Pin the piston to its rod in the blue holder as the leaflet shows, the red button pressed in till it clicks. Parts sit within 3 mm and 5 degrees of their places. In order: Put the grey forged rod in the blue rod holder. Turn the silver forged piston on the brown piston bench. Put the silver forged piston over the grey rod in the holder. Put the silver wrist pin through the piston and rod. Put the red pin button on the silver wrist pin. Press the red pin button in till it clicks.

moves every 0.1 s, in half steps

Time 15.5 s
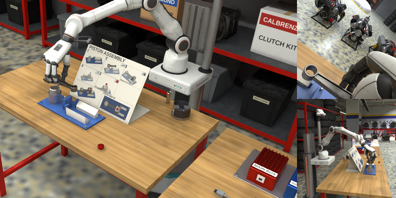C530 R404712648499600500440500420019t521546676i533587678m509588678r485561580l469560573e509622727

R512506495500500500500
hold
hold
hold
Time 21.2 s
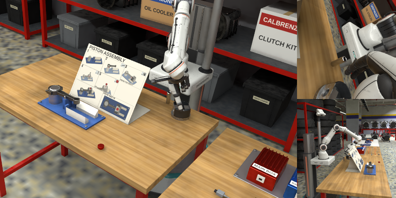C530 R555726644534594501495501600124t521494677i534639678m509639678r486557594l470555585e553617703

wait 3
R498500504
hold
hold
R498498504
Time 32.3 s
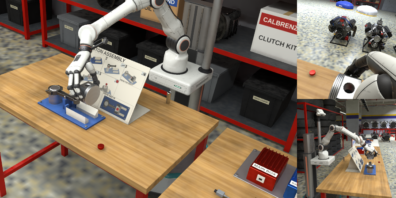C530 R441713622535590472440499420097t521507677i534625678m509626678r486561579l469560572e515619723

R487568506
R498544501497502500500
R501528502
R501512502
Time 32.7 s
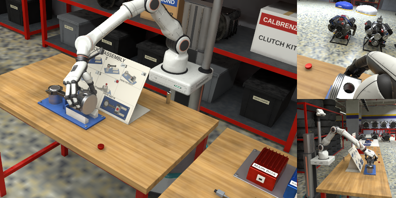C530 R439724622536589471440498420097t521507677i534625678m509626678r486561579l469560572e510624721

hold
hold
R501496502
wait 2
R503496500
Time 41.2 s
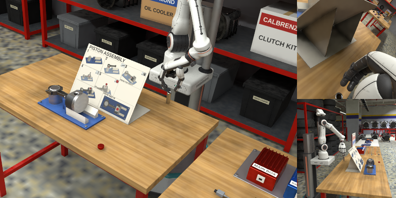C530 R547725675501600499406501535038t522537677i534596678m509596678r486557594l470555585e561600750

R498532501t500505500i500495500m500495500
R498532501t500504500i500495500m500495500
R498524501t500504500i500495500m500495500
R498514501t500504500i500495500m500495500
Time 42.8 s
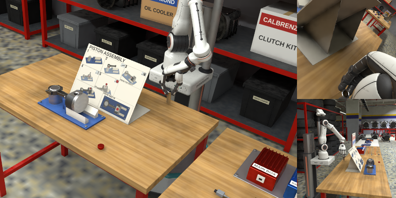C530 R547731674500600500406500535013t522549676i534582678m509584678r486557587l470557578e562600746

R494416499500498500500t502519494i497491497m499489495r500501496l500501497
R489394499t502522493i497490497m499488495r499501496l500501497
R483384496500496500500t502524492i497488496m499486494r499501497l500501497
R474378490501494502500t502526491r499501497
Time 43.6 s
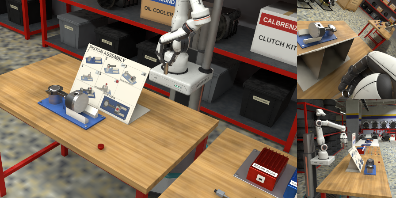C530 R536683671500600499404501527012t521550676i534581678m509584678r486560580l469559572e559601769

R431398476501484502500
R420406472500482503500
R413414470500482503500
R405424469500480503500
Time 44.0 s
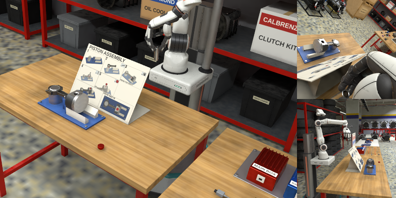C530 R520662665501600500401501514012t521550676i534581677m509584678r485561579l469559572e561601769

R398434465497478503500
R393444464497476503500
R390454464498476504500
R386466462498474504500
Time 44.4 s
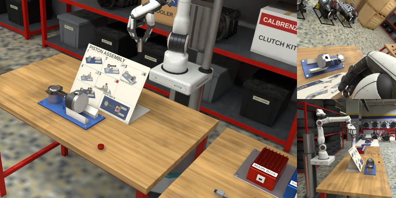C530 R497650657502600501400502497012t521550676i534581677m509584678r485561579l469559572e562600760

R382478460495474504500
R380492459495474504500
R383504462497474505500
R383516462497476505500
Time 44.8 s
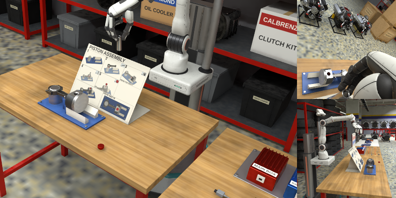C530 R472648648501600502403502476012t521550676i534581677m509584678r485561579l469559572e556600748

R386528462495476504500
R390544464495476504500t503525491m499485493
R395556467495478504500
R405568469495480504500
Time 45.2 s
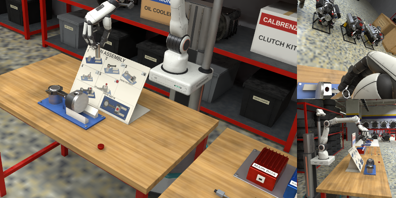C530 R448657640501600502409502459011t521550676i534581677m509584678r485561579l469559572e543604735

R415580472495482504500
R426594476495484504500
R437604480495488504500
R455608486495492504500
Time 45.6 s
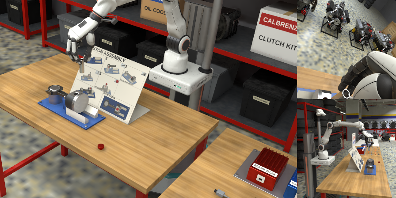C530 R431678634501600502415501448011t521550676i534581677m509584678r485561579l469559572e531609727

R471604493495494504500
R486584496
R494562499
R500536500
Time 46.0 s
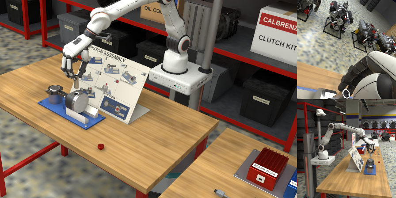C530 R426696633500600500416500445011t521550676i534581677m509584678r485561579l469559572e527612724

R501522502498500501500
R501510502
hold
hold
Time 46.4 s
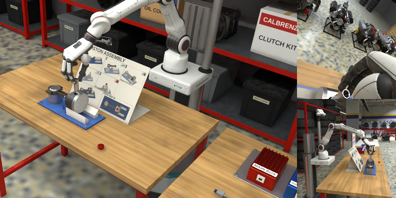C530 R426699633499600500416499445011t521550676i534581677m509584678r485561579l469559572e527612724

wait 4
R504496502
hold
hold
hold
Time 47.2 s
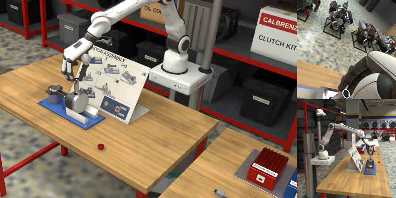C530 R427699633499600500416499445011t521550676i534581677m509584678r485561579l469559572e527612724

R500504500500498503500
R502508499499498506500
R504510499499500506500
R506508501501500504500
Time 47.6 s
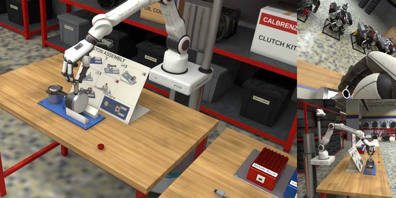C530 R427701632496600500417497445011t521550676i534581677m509584678r485561579l469559572e528612724

R503506500
R501508502
R500510503
R500510503
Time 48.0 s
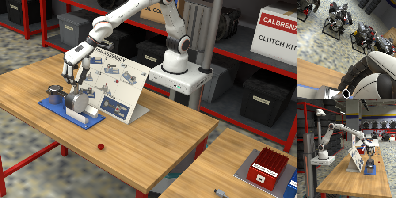C530 R427704632496600500417496444011t521550676i534581677m509584678r485561579l469559572e527612724

R501506502
hold
hold
hold
R501504502
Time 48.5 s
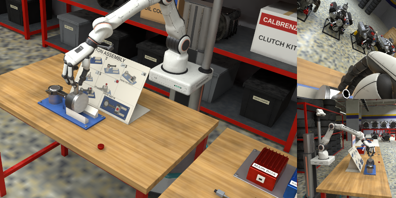C530 R427705632496600500417496444011t521550676i534581677m509584678r485561579l469559572e527612724

R501516502
R501530502
R501536502
R503532503
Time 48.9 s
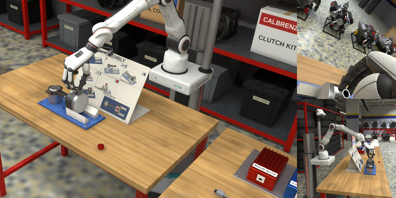C530 R427712632496600500417497444011t521550676i534581677m509584678r485561579l469559572e526613722

R503524503
R501510502
hold
hold
Rt503519494i497491497m500488495
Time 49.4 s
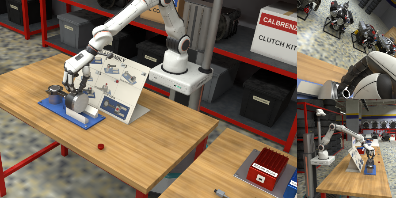C530 R427714632496600500417496444011t521550676i534581677m509584678r485561579l469559572e525614722

R501494502t501506498i499497499m500496498
R501484502t500499500i500501500m500501500
R505474496t500499500
R520468468500490500500t500499500i500502500m500502500
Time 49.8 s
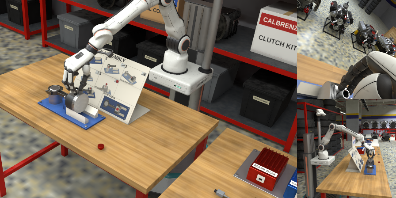C530 R427712632496600500417496445016t521547676i534583678m509586678r485561579l469559572e526613722

R538472433500480500500t500498500i500502500m500502500
R550494410500476497500t500495500i500507500m500505499r500499502l500499502
R558518401500472497500t500489500i500512500m500511500
R558534398499472498500t500488500i500514500m500512500r500497508l501497507
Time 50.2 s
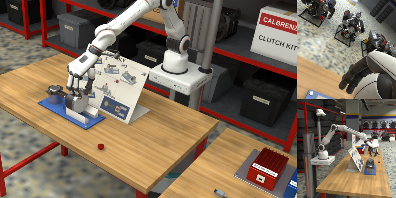C530 R437710614497600500428498431027t521542676i534589678m509592678r485560581l468559573e526617715

R557540399497472497500r500498505l501498504
R555544400497472497500i499505500r501496506l501498508
R555546403497472497500r500499507
R556550402497472497500l501499506
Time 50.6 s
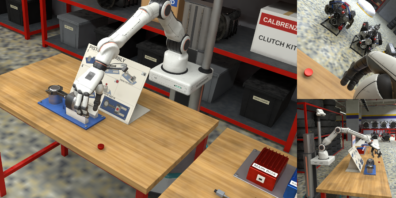C530 R449720591499600501444500417045t521534676i534600678m509600678r486556589l469556582e523627703

R553554404497474497500r500501505
R552556408496476498500
R547556415496476498500
R533544439496484498500
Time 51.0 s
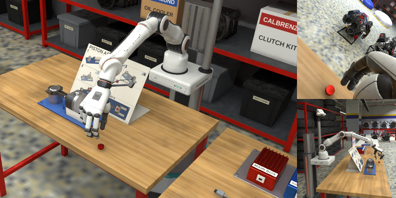C530 R461732571500600501461501408045t521533676i533600678m509600678r486557594l470555585e521643689

R517530468497492500500
R507512489
hold
R497498503497500500500
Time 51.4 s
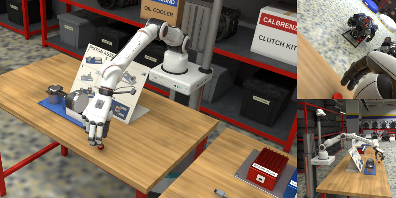C530 R464736566500600501465501406045t521533676i533600678m509600678r486557594l470555585e521648686

hold
hold
hold
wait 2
R498498504
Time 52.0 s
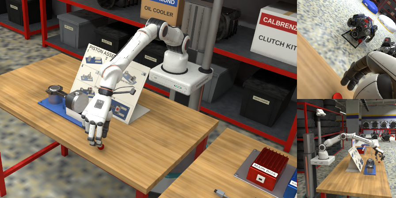C530 R463736566500600500465500406045t521533676i533600678m509600678r486557594l470555585e521648687

hold
R500496503
hold
hold
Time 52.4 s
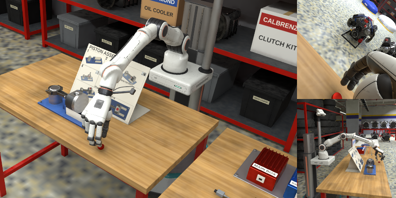C530 R463736566500600500465500406045t521533676i533600678m509600678r486557594l470555585e521648687

R503510503t500504500i500496500m500494499
R505522503
R505530503m500495500
R503528503t500503500i500496500m500496500
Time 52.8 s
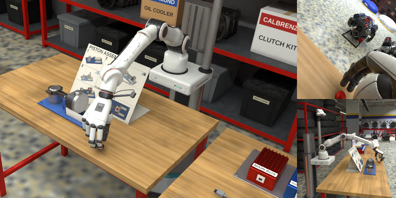C530 R464741567500600500465500406036t521537676i533596678m509594678r486557594l470555585e521648686

R501522504t500503500i500496500m500496500
R500512503m500495500
Rt500503500i500496500m500496500
R500498503t500503500i500496500m500496500
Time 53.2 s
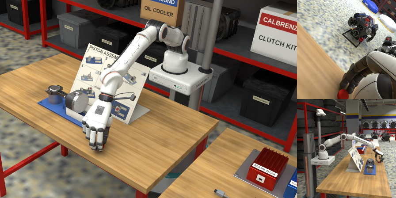C530 R464744567500600500465500406028t521540676i533591678m509589678r486557594l470555585e521650686

Rt500503500i500496500m500495500
Rt500504500i500496500m500495500
Rt500504500i500496500m500499500
Rt500499500i500496500m500501500
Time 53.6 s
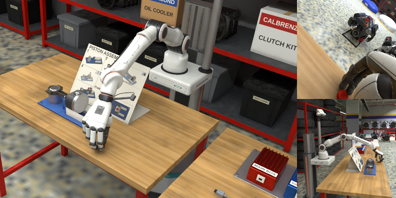C530 R464744567500600500465500406023t522542677i534587678m509586678r486557594l470555585e521649686

Rt500505499i500499500m500497499
Rt501515496i499495498m500491497r500501496l501501497
Rm500492497r500500496l501501496
R500490503t501516496i499493498r500500496
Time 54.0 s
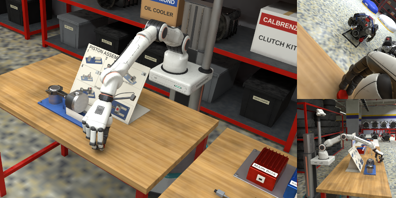C530 R464744567500600500465500406020t522544676i534586678m509585678r486557590l470556581e521649686

R498480507497502500500t501518495i499492497m499491496r500500496l501501496
R486464527497508500500t501519494r500500496
R472450551500514500500t501520494i498490497m499489496r500500496l501501497
R460438571502518499500t502521494r499501496l500501497
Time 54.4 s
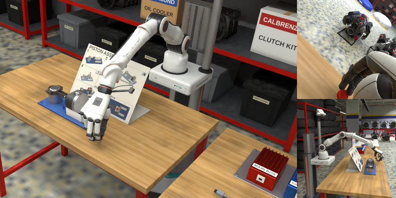C530 R460736574500600499458499409019t522545676i534586678m508585678r486557586l470557578e521642690

R455436584502522499500t502523493i498488497m500487495r499501496l500500497
R451438592503524500500t502526492i498487496m500486494r500501496l500501497
R449438596503524500500t502528491i498486496r500501497l500501497
R448442597503524500500i497487495r500501497
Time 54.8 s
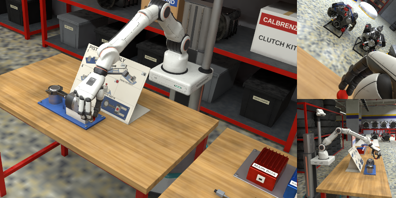C530 R449722594500600498442499418018t522545676i534585678m509584678r486558581l469559574e522628703

R447444596504526499500r499502498l500501498
R447448596504526499500
R446450598504526499500
R446454601503526500500r500502499
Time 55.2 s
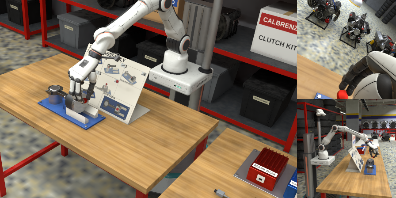C530 R437711614500600499427499431019t522545676i533586678m509584678r486560580l469559572e524618714

R445462600503526500500
R452482589504524499500
R462502573504520499500
R477514545
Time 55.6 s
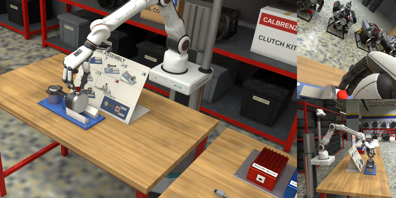C530 R427709632501600499417500444019t522545676i533586678m509584678r486561579l469559572e525614722

R491514518503504500500
R500510503
R501502502
R501498502501500502500
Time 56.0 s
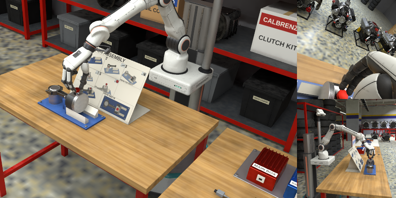C530 R427711633501600500417501445019t522545676i533586678m509584678r486561579l469559572e524614722

hold
R501498502
hold
R500502503
R498506501
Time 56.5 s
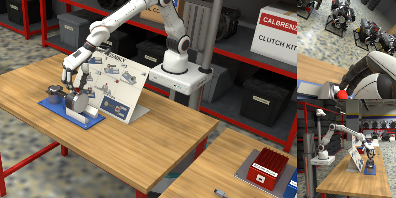C530 R426711633501600500417501445019t522545676i533586678m509584678r486561579l469559572e524614722

R498512501
R498512501
R500510503
R500506503
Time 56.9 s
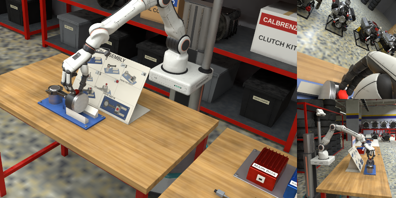C530 R426714632501600500417501445019t522545676i533586678m509584678r486561579l469559572e523615721

hold
R501500502
hold
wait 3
R504498502
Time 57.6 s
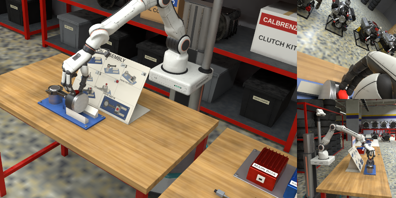C530 R426714633501600500417501445019t522545676i533586678m509584678r486561579l469559572e523615721

hold
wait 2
Rt501514496i499493498m500493497
R501498502t501500500i500499500m500499500
R501496502t500499500i500501500m500501500
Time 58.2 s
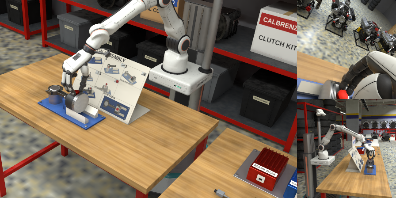C530 R426714633501600500417501445020t522544676i534586678m509585678r486561579l469559572e523615721

R501492502t500499500i500502500m500502500
R501486502t500499500i500502500m500502500
R499478498t500498500i500503500m500503500
R485478489t500492500i499509500m500511500r500498505l501498504
